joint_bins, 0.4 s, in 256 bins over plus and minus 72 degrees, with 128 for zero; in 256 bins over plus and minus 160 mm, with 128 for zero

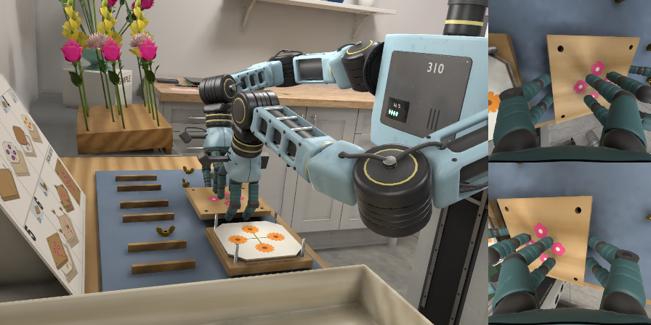R joints 56 78 -69 118 -86 71 -54, 395 -260 45, 0 32 -95, 0 -95 -32, 48, tips 19 -31 131, 19 33 132, -19 33 131, -19 -31 131. L joints 60 0 -74 86 -118 83 -11, 396 -156 46, 0 -33 -95, 0 -95 33, 48, tips 19 31 131, 19 -34 131, -19 -34 131, -19 31 131. Torso joints 649. Base. Camera 674 623 376, -34 -90 -28, -94 33 9

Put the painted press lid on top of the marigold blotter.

129 128 129 128 129 129 128 77 128 128 128 128 127 127 128 126 127 128 128 128 129 128 129 128 129 129 128 76 128 128 128 128 130 128 128 130 128 128 128 128 128 128 128 128
